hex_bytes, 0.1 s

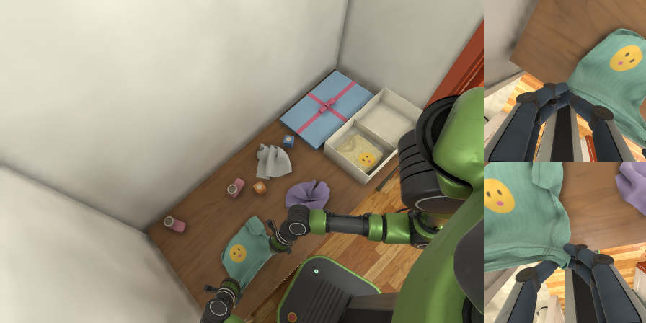R -21 1122 186, -1 100 -1, 81 1 59, 0, tips 0 -5 146, 12 6 148, -12 4 147. L -192 1122 31, 0 100 -1, 28 1 96, 0, tips 0 1 145, 12 -4 146, -12 -1 146. Base. Camera 1257, -13 89 43, 99 15 0

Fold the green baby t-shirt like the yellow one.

89D7EF74E800800800FFF80080080080080080080080080087F84F74C800800800FFF800800800800800800800800800800800800
